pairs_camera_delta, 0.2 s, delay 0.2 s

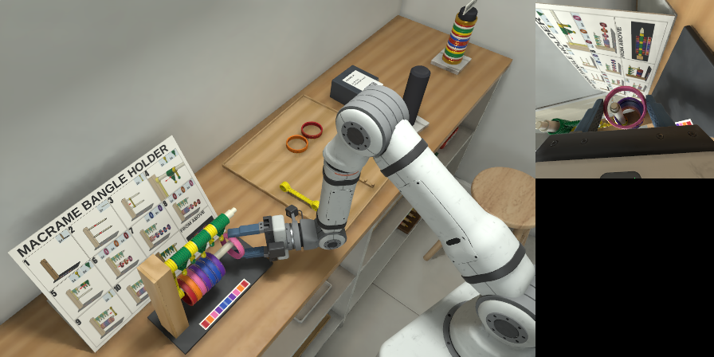R -76 153 1068, -99 14 2, 11 73 67, 67. Base. Camera 1015, 0 -65 -76

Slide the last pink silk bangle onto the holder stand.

position x=-30 y=+31 z=-20 rotation rx=+0.1 ry=+0.0 rz=+0.0 grip=-9 | base forward=+0 left=+0 turn_left=+0.0
